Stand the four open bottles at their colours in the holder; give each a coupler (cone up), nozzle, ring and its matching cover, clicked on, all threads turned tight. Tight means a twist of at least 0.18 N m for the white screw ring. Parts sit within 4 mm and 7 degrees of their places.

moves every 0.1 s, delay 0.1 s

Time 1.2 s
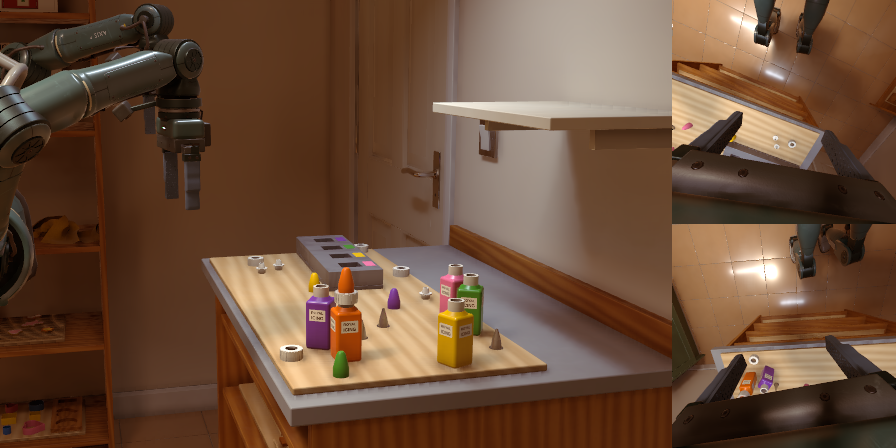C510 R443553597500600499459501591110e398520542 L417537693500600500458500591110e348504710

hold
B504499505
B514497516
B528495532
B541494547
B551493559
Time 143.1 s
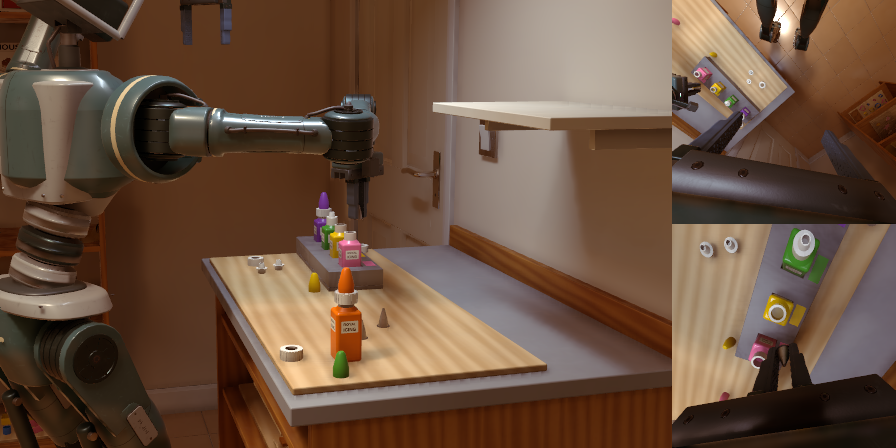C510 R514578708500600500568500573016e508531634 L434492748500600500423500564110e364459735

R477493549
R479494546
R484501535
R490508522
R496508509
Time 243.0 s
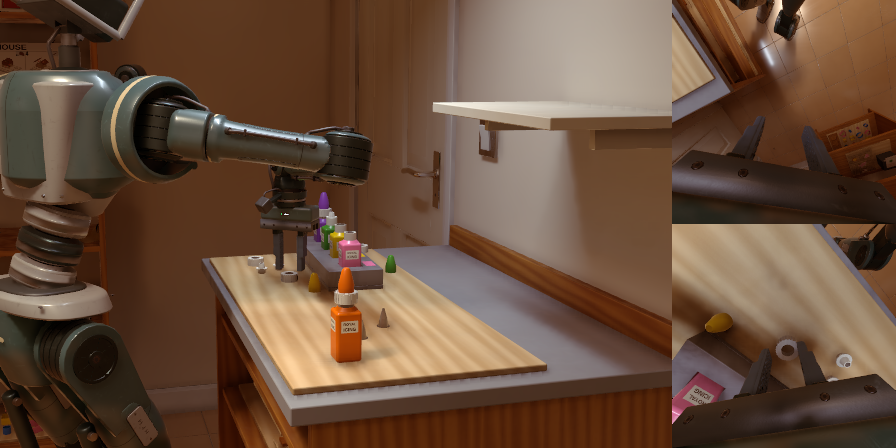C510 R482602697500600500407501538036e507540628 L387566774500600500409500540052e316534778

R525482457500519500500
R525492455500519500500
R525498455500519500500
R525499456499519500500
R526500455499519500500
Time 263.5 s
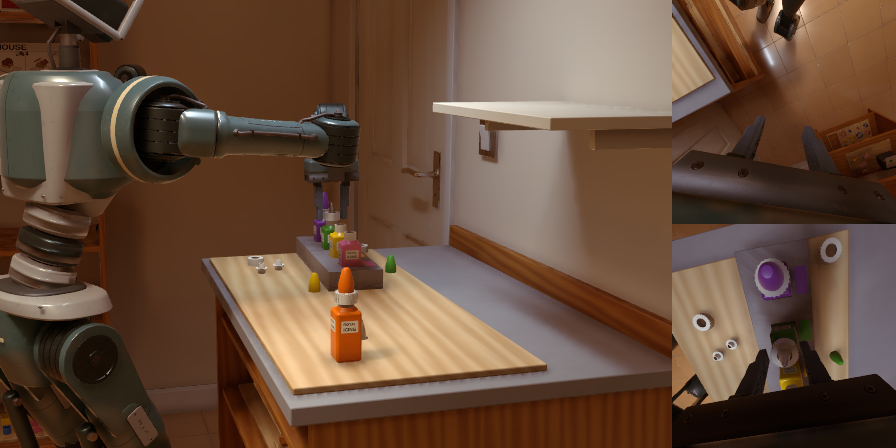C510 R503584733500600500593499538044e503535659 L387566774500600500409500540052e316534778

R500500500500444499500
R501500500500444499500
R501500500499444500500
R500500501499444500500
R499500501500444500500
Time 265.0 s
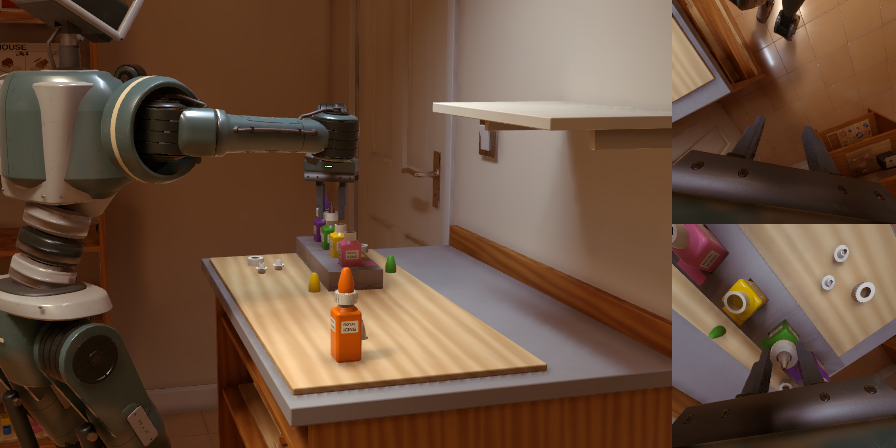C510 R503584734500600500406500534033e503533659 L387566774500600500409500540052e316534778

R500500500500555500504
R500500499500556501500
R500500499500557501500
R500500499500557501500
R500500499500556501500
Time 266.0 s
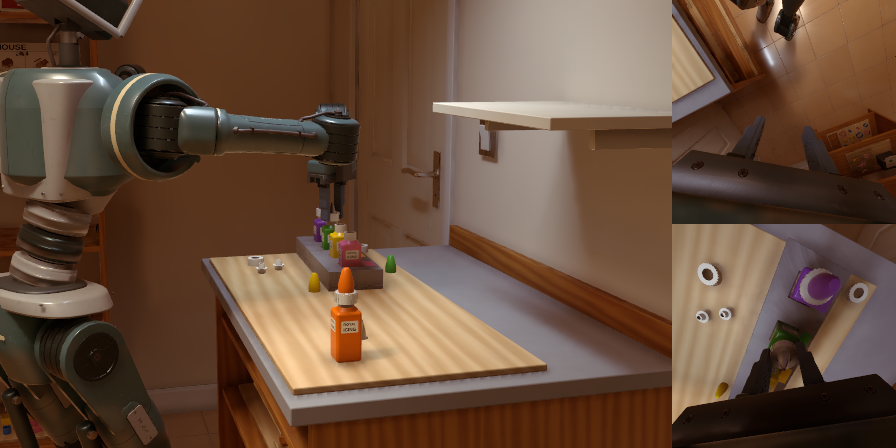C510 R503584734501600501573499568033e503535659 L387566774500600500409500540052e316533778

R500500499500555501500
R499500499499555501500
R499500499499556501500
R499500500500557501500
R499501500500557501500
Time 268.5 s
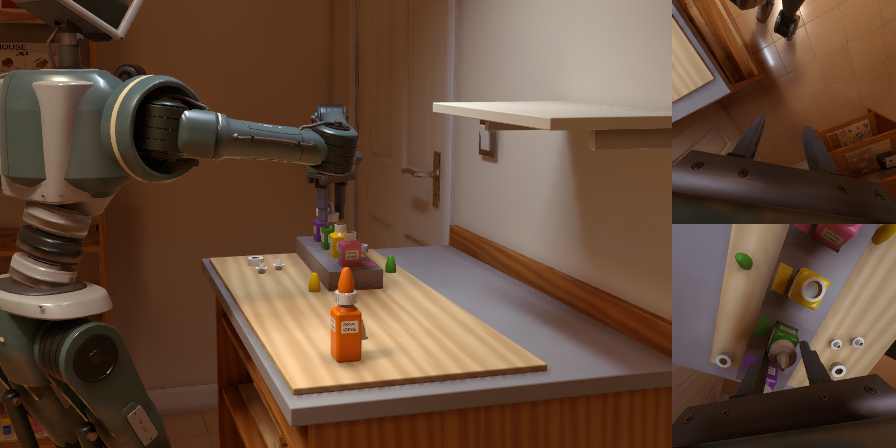C510 R503584734500600499442500419043e502539660 L387566774500600500409500540052e316533778

R500500500500444500500
R501500499500444500500
R500500500500445500500
R500500500500444499500
R500500500500443499500
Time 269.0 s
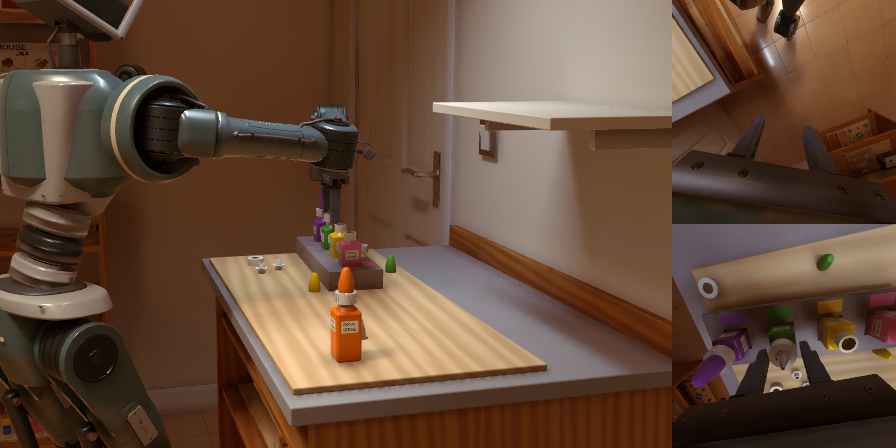C510 R503584734500600500539499408043e503537660 L387566774500600500409500540052e316533778

R500500499500443500500
R501499499500444500500
R501499500500444500500
R501500500500444500500
R500501500500443499500
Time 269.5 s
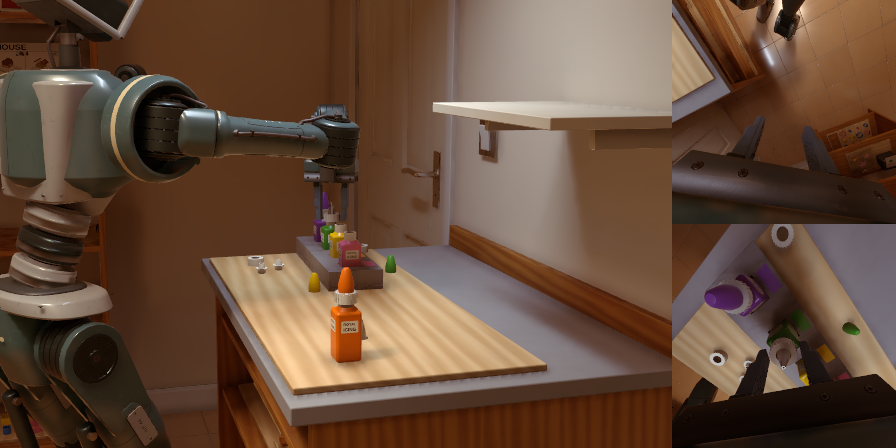C510 R503584733500600500599500487043e503536659 L387566774500600500409500540052e316533778

R500500500500444499500
R500500501500444500500
R501500501500444500500
R500500501500444500500
R500500500500444500500
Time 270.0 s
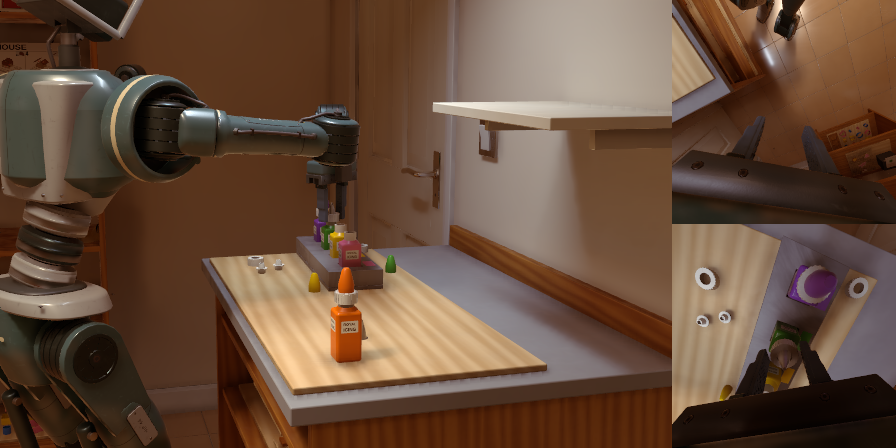C510 R503584734500600500562500578043e503535659 L387566774500600500409500540052e316533778

R500500500500444499500
R500500500500443499500
R500500501500443499500
R500500501500443500500
R500500500500444500500
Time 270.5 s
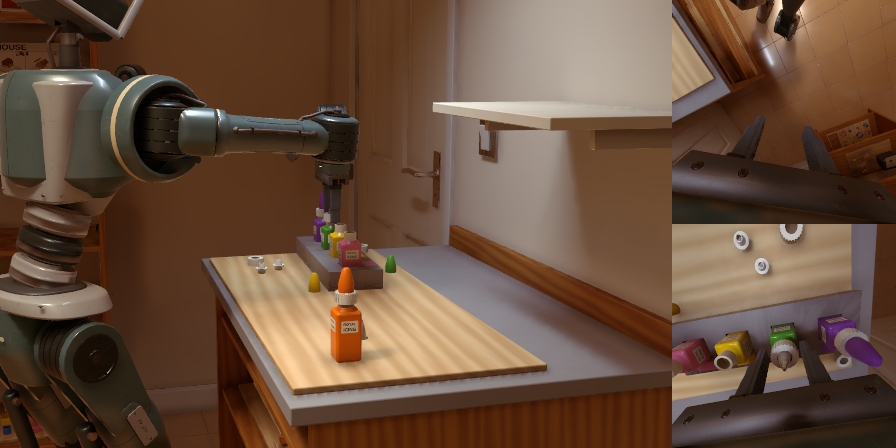C510 R503584734501600500465500594043e503534659 L387566774500600500409500540052e316533778

R499500500500443500500
R499500500500444499500
R500500501500448499485
R500500500500468499500
R500500500500494500500
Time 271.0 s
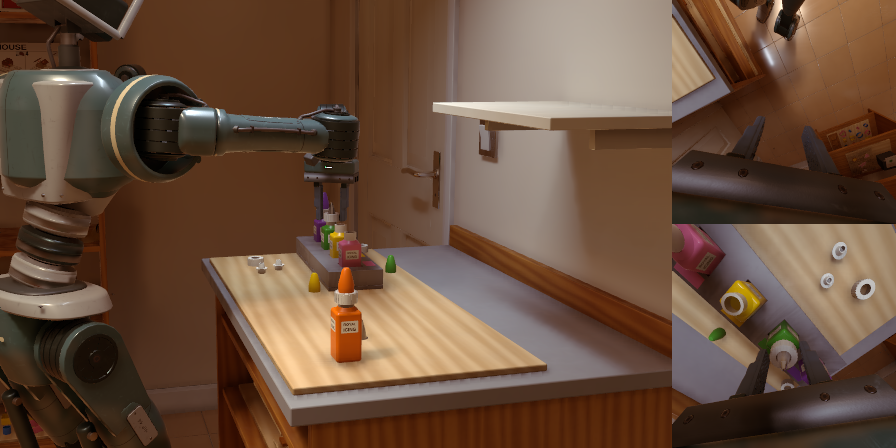C510 R503584734500600500403500523038e503533659 L387566774500600500409500540052e316533778

R500500500500523500500
R500500500500545501500
R500500500500555501493
R500500500500556501500
R500500499500556500504
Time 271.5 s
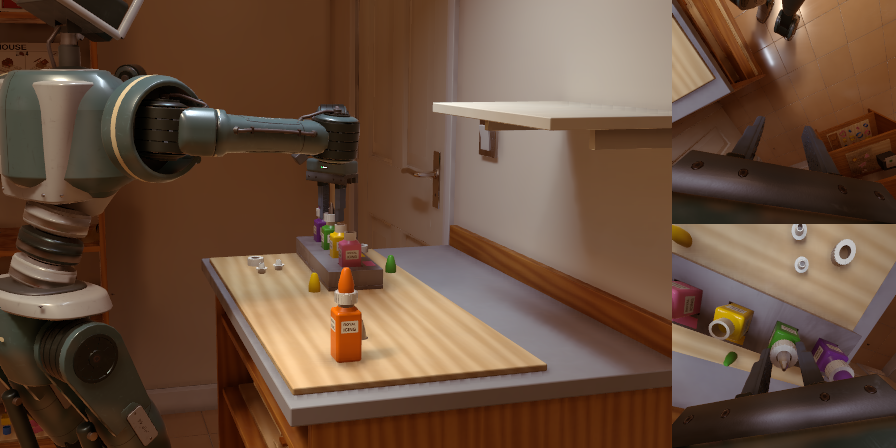C510 R503584734500600500434500575033e503534659 L387566774500600500409500540052e316533778

R500500499500556501500
R500500499500556501500
R500500499500556501500e500499501
R500500499500556501500
R500500499500557501500
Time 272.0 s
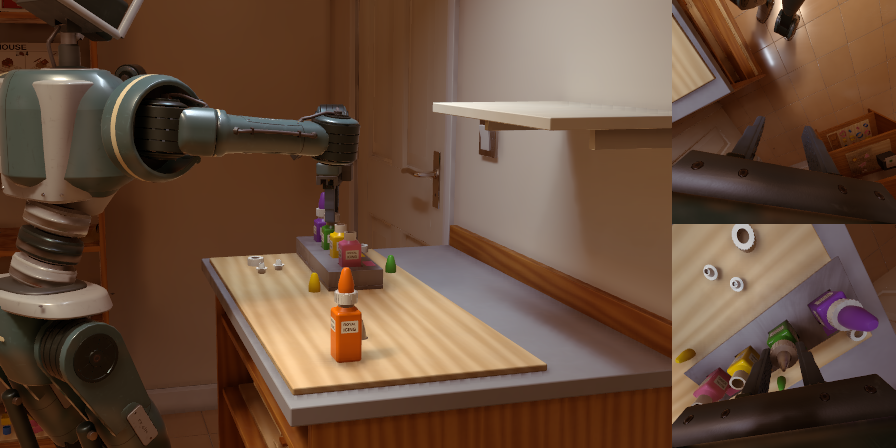C510 R503584734501600501529499596033e503535659 L387566774500600500409500540052e316533778

R500500499500556501500
R500500499499555501500
R499500499499556501500
R499500499500557500500
R499500499500557500500
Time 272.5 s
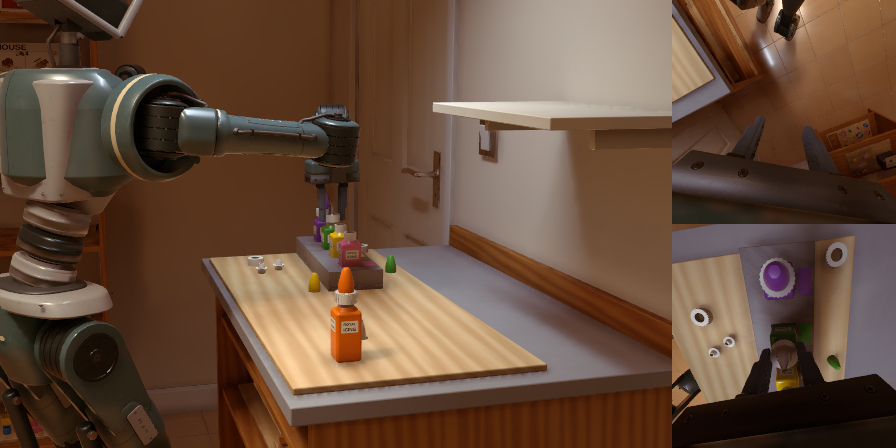C510 R503584734501600500597499524033e503536659 L387566774500600500409500540052e316533778

R499500500500556501500
R499500500500556501500
R499500500500556501500
R499500500500556501500e500500502
R499500500500557501500
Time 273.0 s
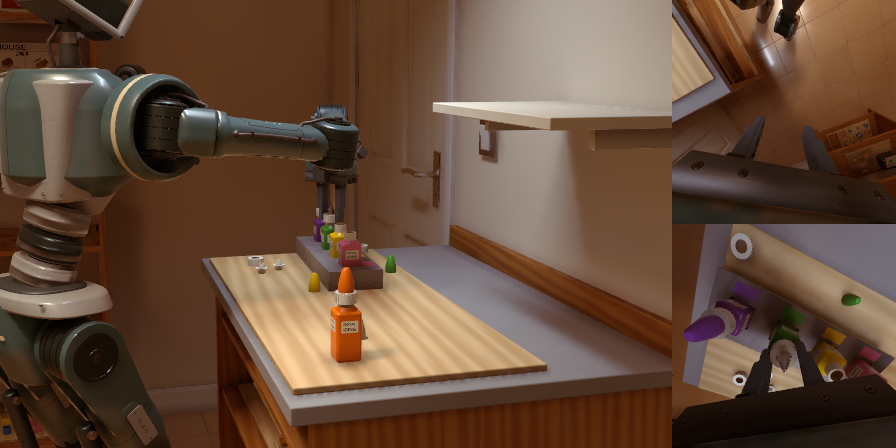C510 R503584734501600500571500430033e503537659 L387566774500600500409500540052e316533778

R499500500500556501500
R499500500500556501500
R499501501500556501500
R500501501500556501500
R500500501500556501500
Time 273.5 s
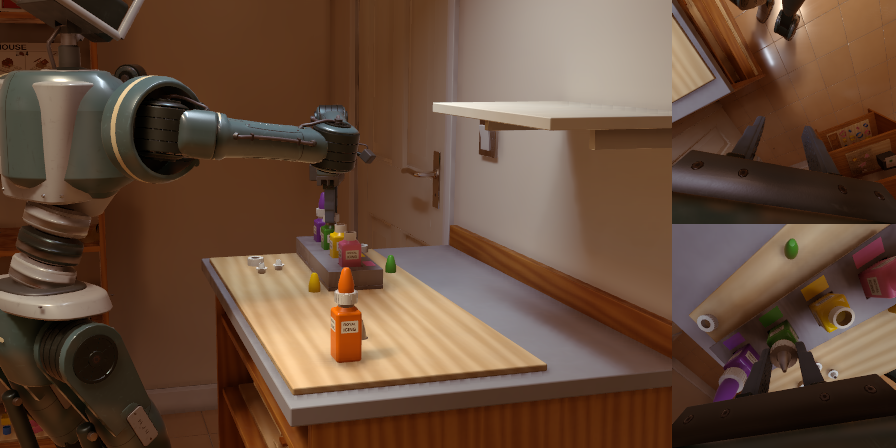C510 R503585734501600500477500403033e503538659 L387566774500600500409500540052e316533778

R500500500500557501500
R500500500500556500500
R500500500500552500500
R500500500500534501500
hold
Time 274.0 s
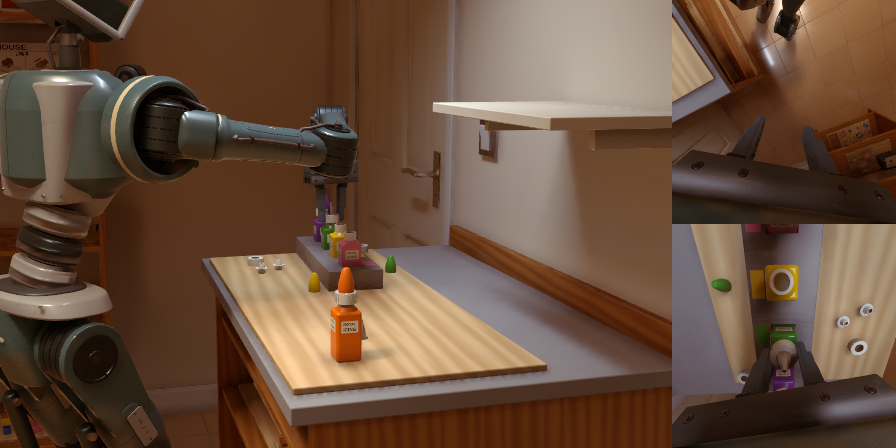C510 R503585734501600500407501464033e502540660 L387566774500600500409500540052e316534778

hold
hold
R500500500500477500510
R499500500500454500500
R500500499500445499500
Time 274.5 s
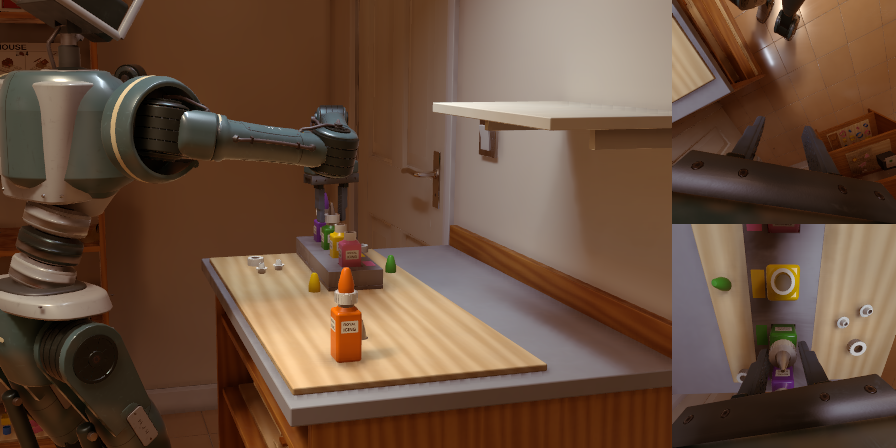C510 R503585734500600500414500448043e502540660 L387566774500600500409500540052e316534778

R500500499499444499500
R500500499499444499500
R500500500500443500500
R500500500500443500500
R500500500500444500500
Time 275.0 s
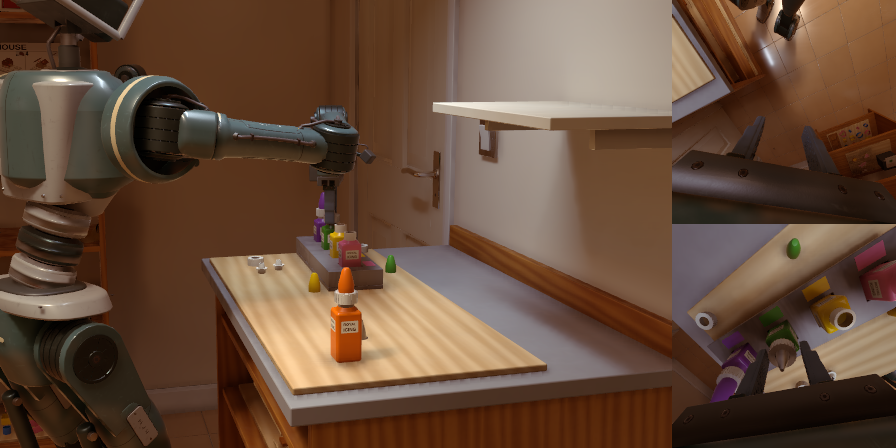C510 R503585734500600500500500400043e502538660 L387566774500600500409500540052e316534778

R500500500500444499500
R500500499500443499500
R500500499500443500500
R501500500500444500500
R501500500500444500500
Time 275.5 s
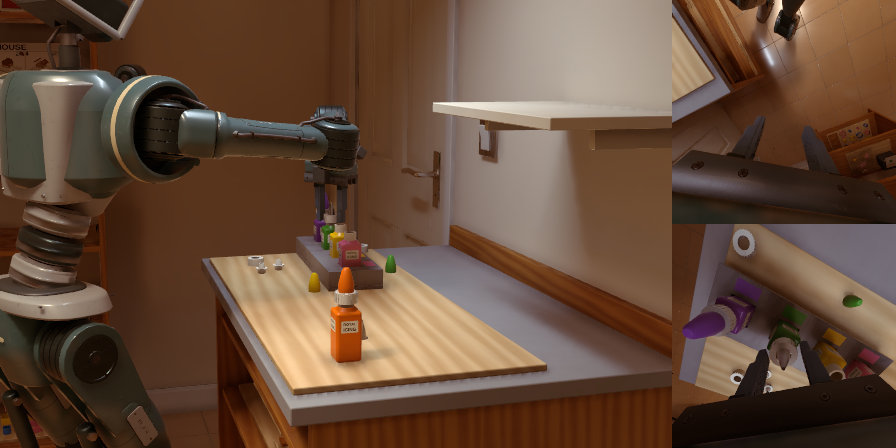C510 R502585733500600500586500449043e503537659 L387566774500600500409500540052e316534778

R501500500500444499500
R501500500500444499500
R500500500500443500500
R500500501500444500500
R500500501500445500500
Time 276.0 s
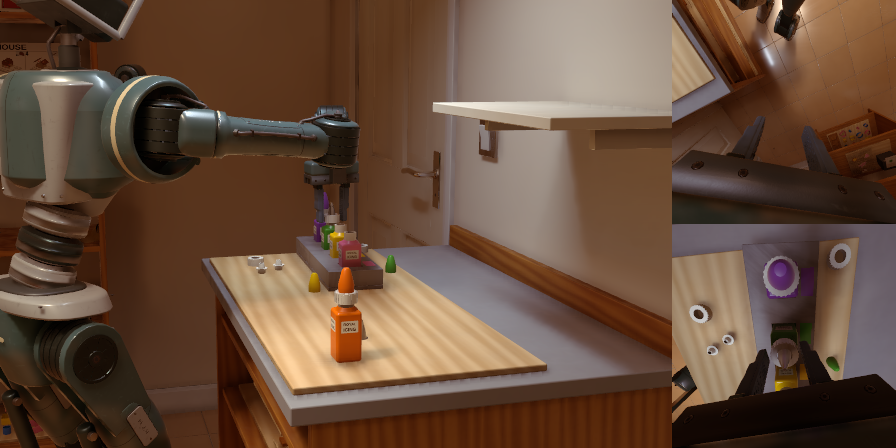C510 R503585733500600500588500548043e503536659 L387566774500600500409500540052e316534778

R500500500500444499500
R500500500500443499500
R501500500500444500500
R500499501500444500500
R500499501500443499500
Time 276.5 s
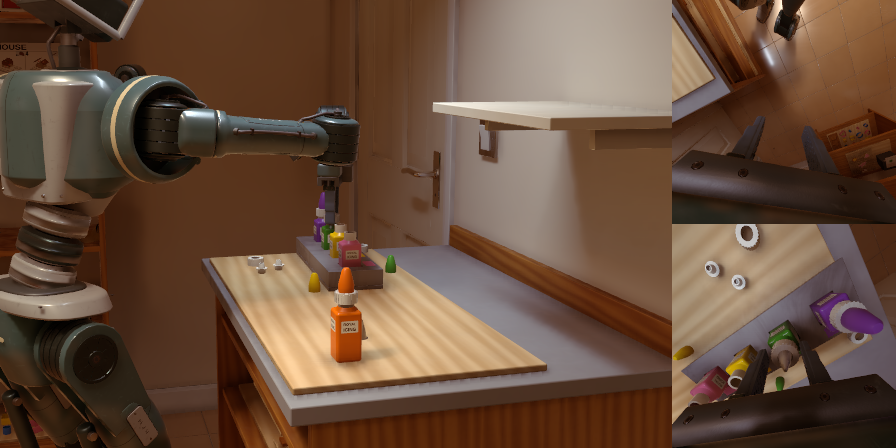C510 R503585734500600500505500600043e503535659 L387566774500600500409500540052e316534778

R499500501500444499500
R499501501500444500500
R500500500499444500500
R500500500500444499500
R499500500500448499483
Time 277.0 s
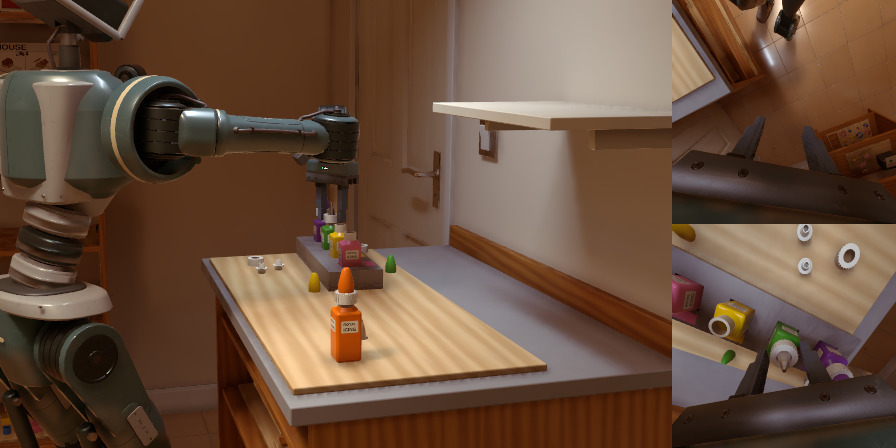C510 R503585734500600500417500556043e503534659 L387566774500600500409500540052e316534778

R500500500500468500500
R500500500500493500500
R500500500500522500500
R500500500500544500500
R500500500500553500492
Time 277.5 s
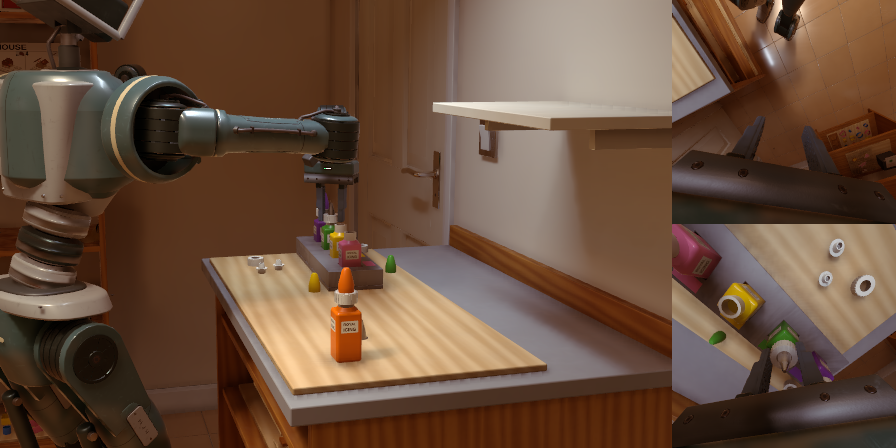C510 R503585734500600500409500542033e503534659 L387566774500600500409500540052e316534778

R500500499500555501500
R501500499500555501500
R500500499500555501500e500499501
R500500499500555500500
R500500499500554501500
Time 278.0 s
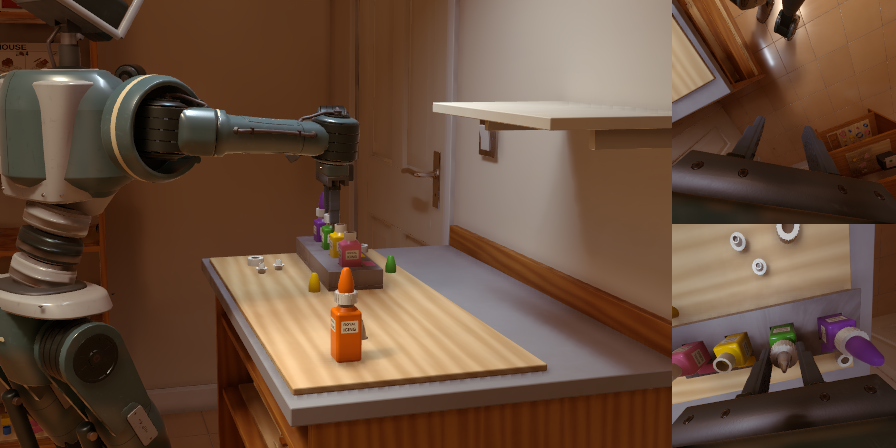C510 R503585734500600501486499599033e503534659 L387566774500600500409500540052e316533778

R501500499500555501500
R500500499499555501500
R500500499499555501500
R500500499500554500500
R499500499500554500500
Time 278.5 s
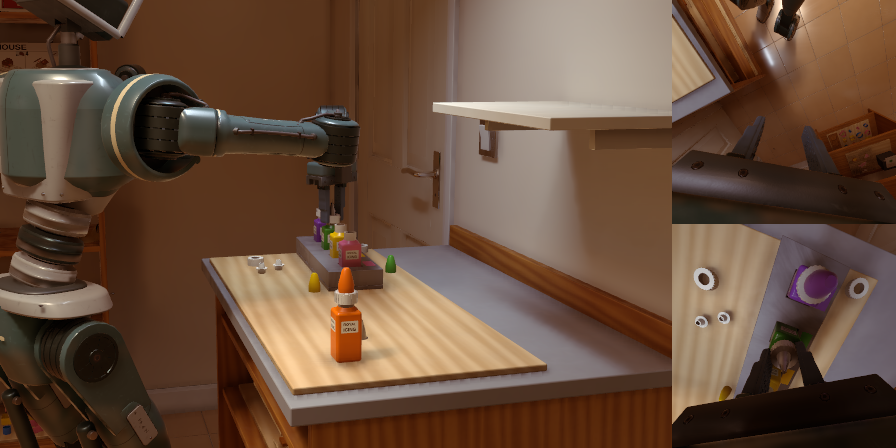C510 R503585734500600501576499565033e503535659 L387566774500600500409500540052e316533778

R499500499500555501500
R499500499500555501500
R499501499500553501500e500500501
R500500500500496500500
hold
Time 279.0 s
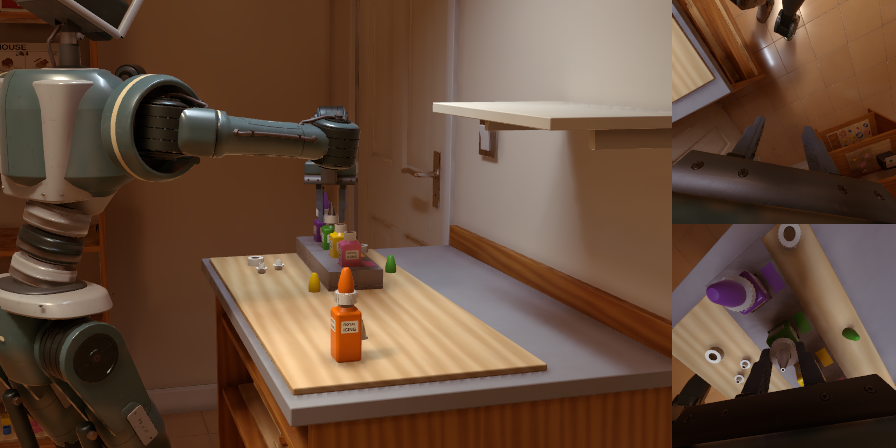C510 R503585733501600500598499481034e503536659 L387566774500600500409500540052e316533778

hold
R500499500500499500500
hold
hold
R500499500500504500500
R500499500500510500500
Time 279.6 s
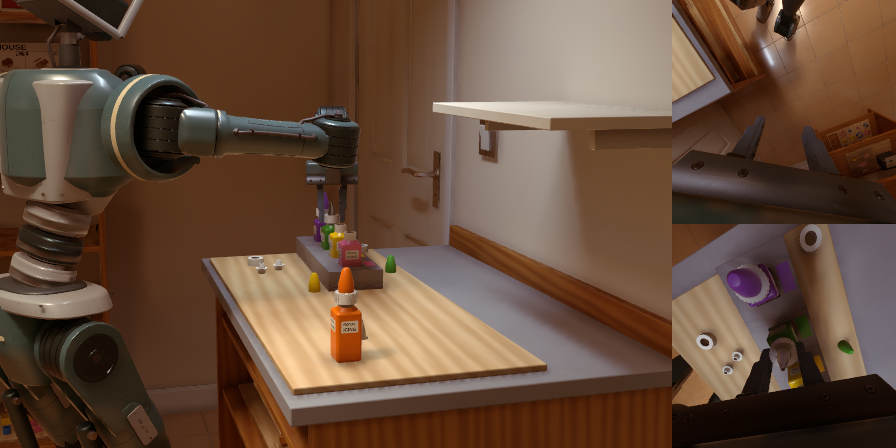C510 R503585733501600500600499504033e503536659 L387566774500600500409500540052e316533778

R500499500500513500500
R500500500500514500500
R500500500500514500500
R500500500500514500500
R500500500500512500500
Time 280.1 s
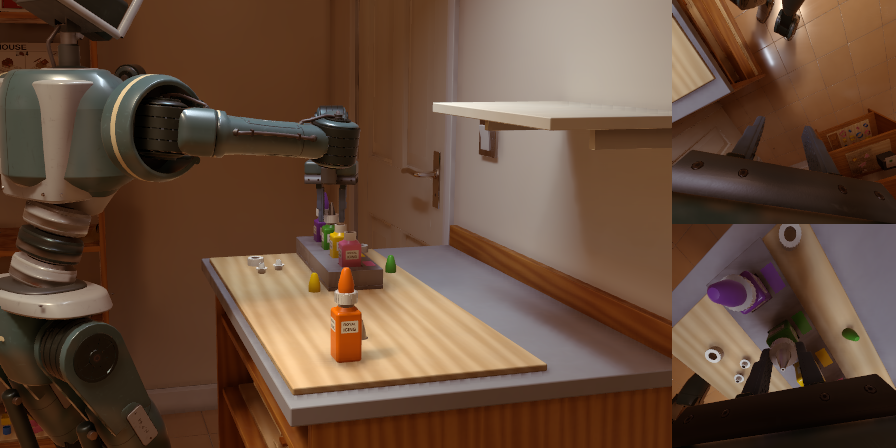C510 R503585733501600500598499482033e503536659 L387566774500600500409500540052e316533778

R500500500500509500500
R500500500500506500500
R500500500500506500500
R500500500500506500500
R500500500500506500500
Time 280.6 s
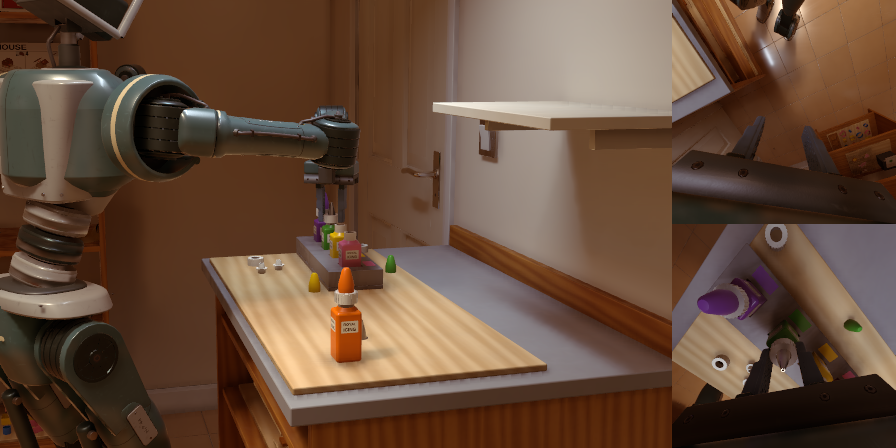C510 R503585734501600500595499469033e503536659 L387566774500600500409500540052e316533778

R501500500500506500500
R501500500500505500500
R501500500500505500500
R501500500500506500500
R501500500500506500500
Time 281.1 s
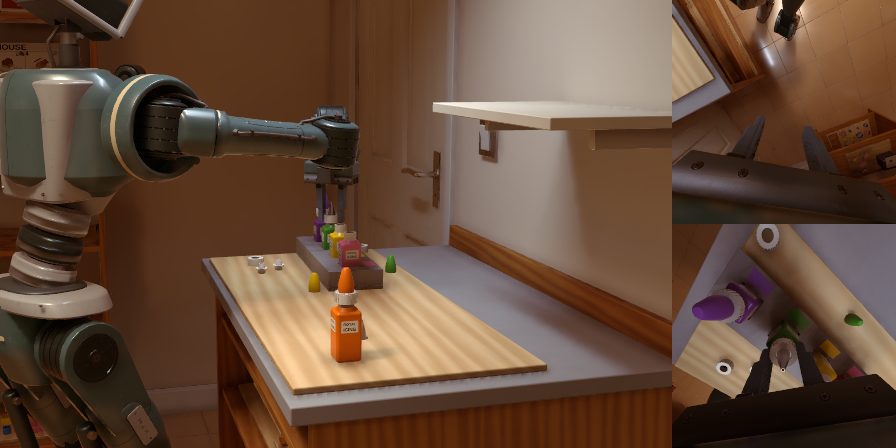C510 R503585734501600500592500461033e503536659 L387566774500600500409500540052e316533778

R501500500500505500500
R501500500500508499500
R500500500500512499500
R500500500500514500500
R500500500500514500500
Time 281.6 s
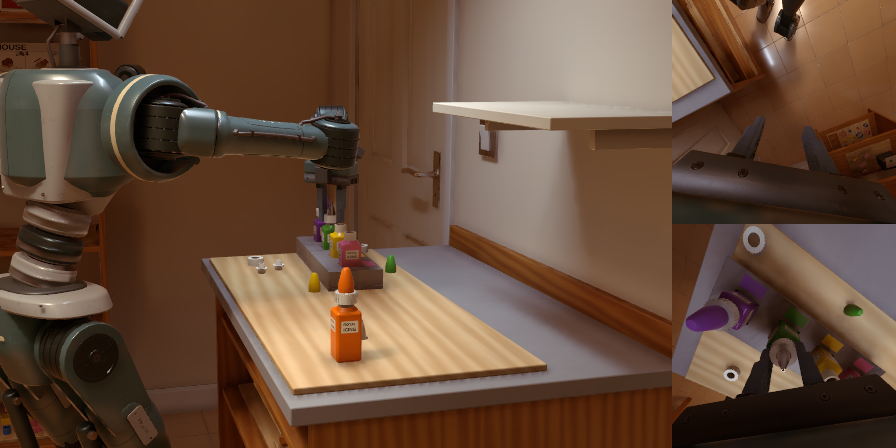C510 R503585734501600500585499448033e503537659 L387566774500600500409500540052e316533778

R501500500500515500500
R500500500500499500500
hold
hold
hold
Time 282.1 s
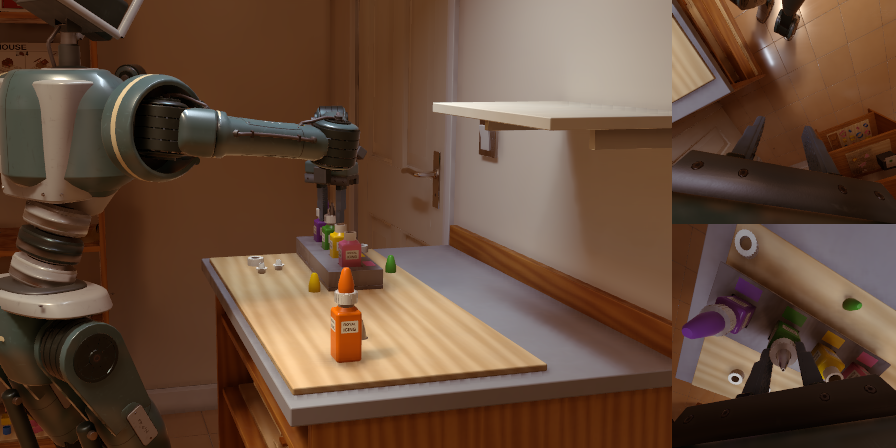C510 R503585734501600500582499443032e503537659 L387566774500600500409500540052e316533778

hold
R500500500500500500514
hold
hold
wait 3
R500487500
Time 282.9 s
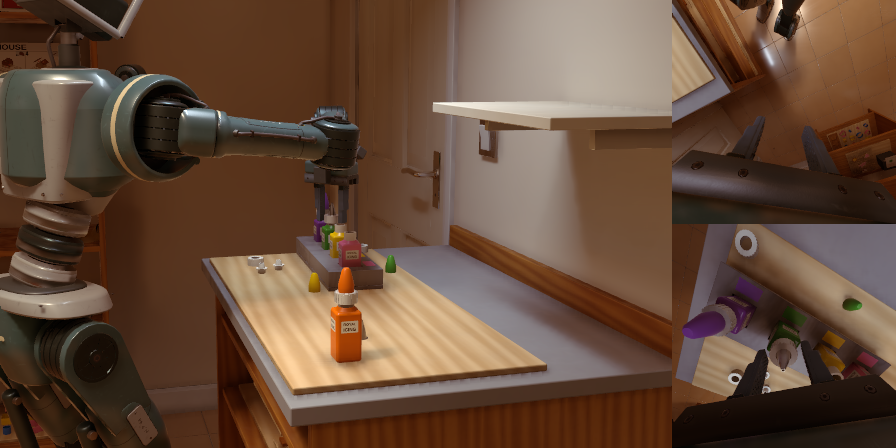C510 R503585734501600500582499443046e503537659 L387566774500600500409500540052e316533778

R500474500500499500494
R504462498500498500500
R511461494500496500500
R526474488500491500500
R538493482500487500500
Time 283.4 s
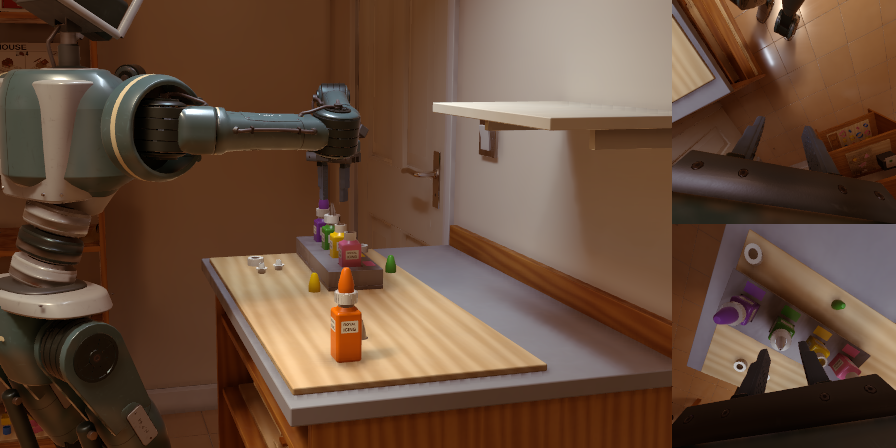C510 R505571732501600500584499445040e503530659 L387566774500600500409500540052e316533778

R541514481499486501500
R538528482499487500500
R533536484500488500500
R531539485500489500500
R528541486500490500500
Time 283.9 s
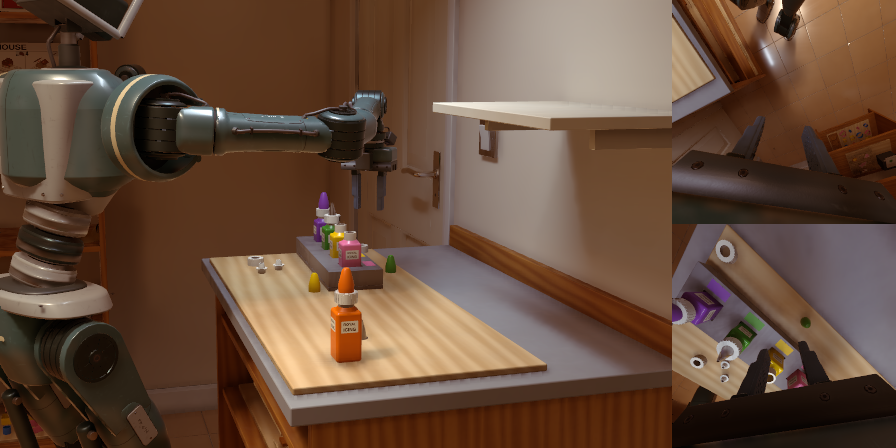C510 R524578723500600500594500466040e506533651 L387566774500600500409500540052e316533778

R522540489500492500500
R513534493
R506525497500498499500
R501513500
hold
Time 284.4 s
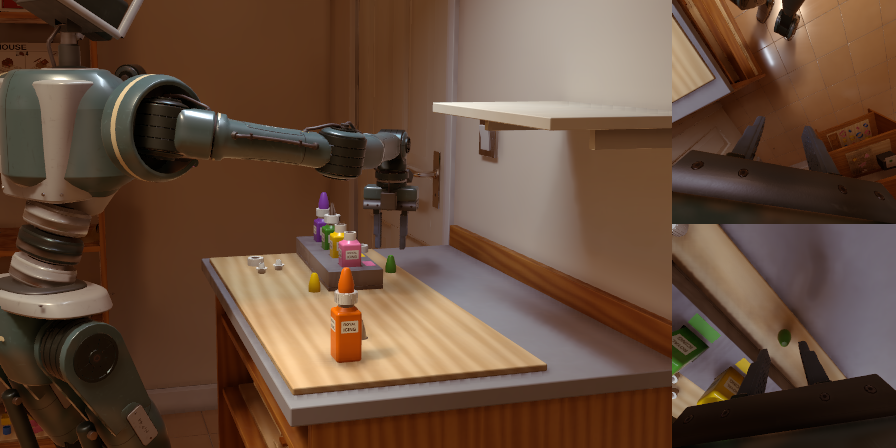C510 R534597718500600500597500478040e505540649 L387566774500600500409500540052e316533778

hold
R500500500
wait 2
R501509501
R501518502
R500520502
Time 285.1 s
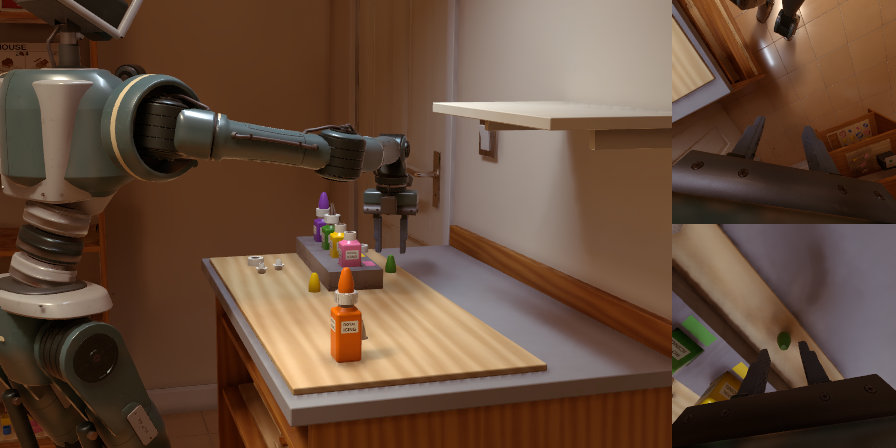C510 R534599718500600500597500478040e505541650 L387566774500600500409500540052e316533778

R500515500500500500476
R500509500
hold
hold
R500500500
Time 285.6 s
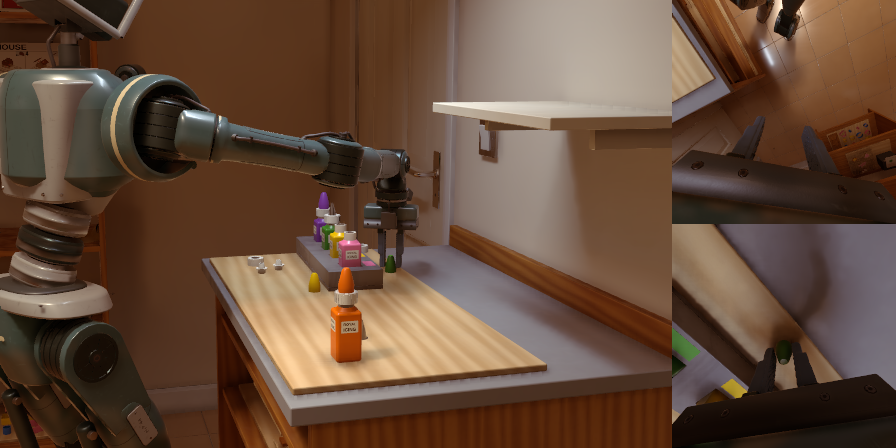C510 R534606719500600500597500478023e504544651 L387566774500600500409500540052e316533778

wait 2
R500500500500500500490
R500498500
R498487501
R494475503
R484465508
R475461511
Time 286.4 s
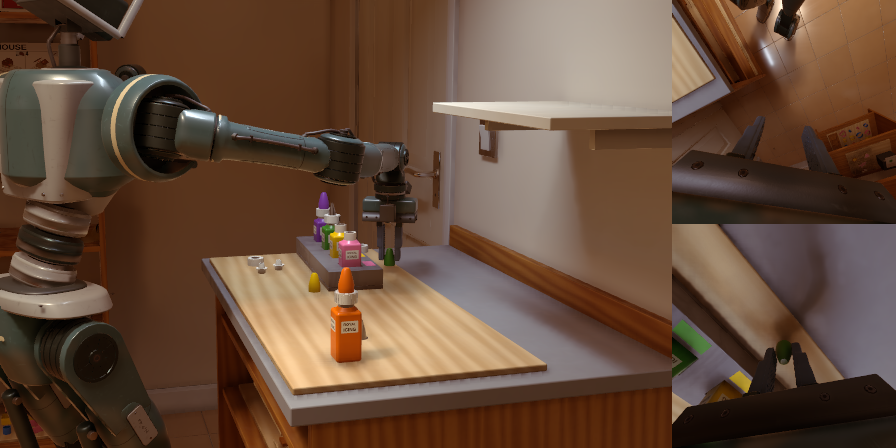C510 R533601720500600500598500478022e505542650 L387566774500600500409500540052e316533778

R471458513
R470457514
R470458514500500501500
R470460515
R466465516
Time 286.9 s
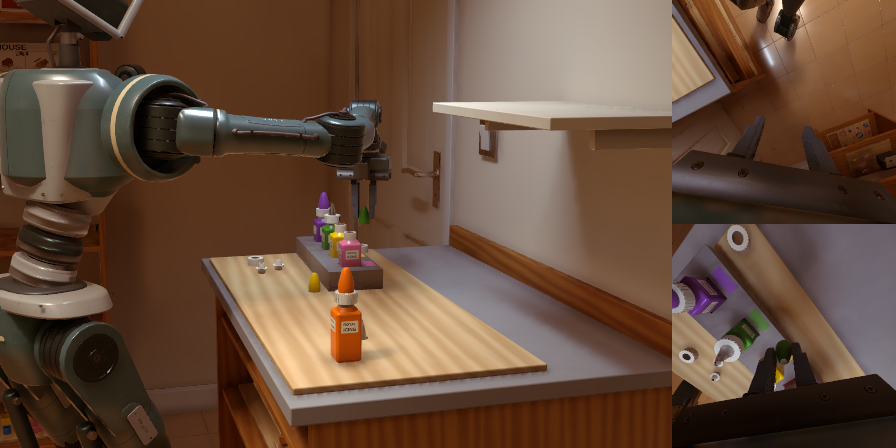C510 R518579726500600500597500478022e505534653 L387566774500600500409500540052e316533778

R465473517
R471488513
R481502508
R491507504
hold
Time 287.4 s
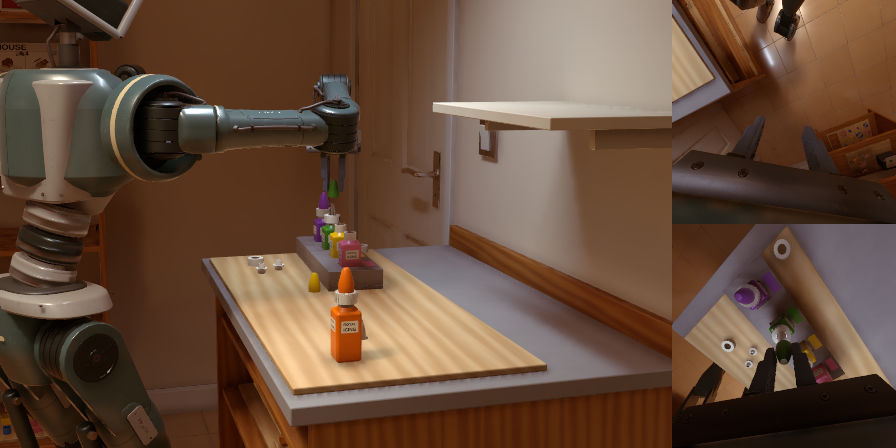C510 R503569733500600500598500478022e503530660 L387566774500600500409500540052e316533778

hold
hold
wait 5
R501504499
R502508500
R502514500
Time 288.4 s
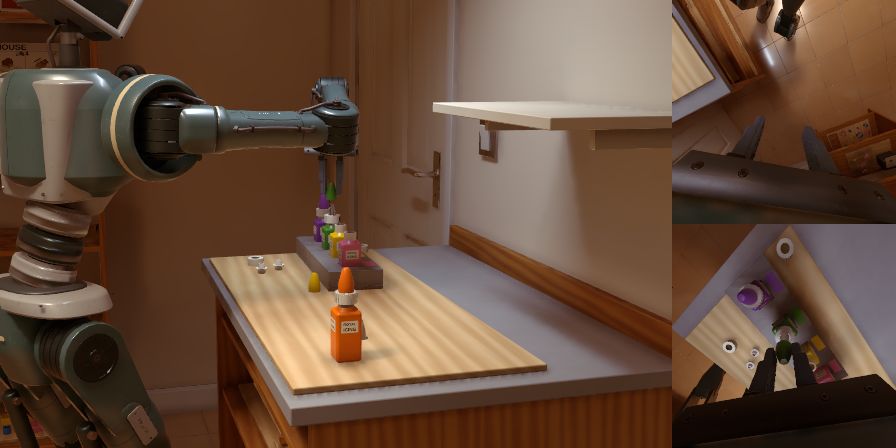C510 R503570734500600500598500478022e503530661 L387566774500600500409500540052e316533778

R500517500
R500516500
R500512500
R500510500
R500510500
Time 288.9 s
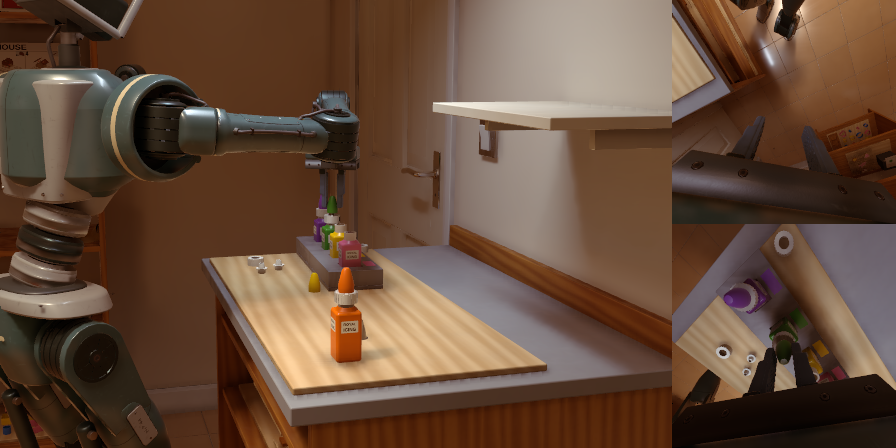C510 R503578734500600500598500478022e503534660 L387566774500600500409500540052e316533778

R500513500
R500516499
R500517499
hold
hold
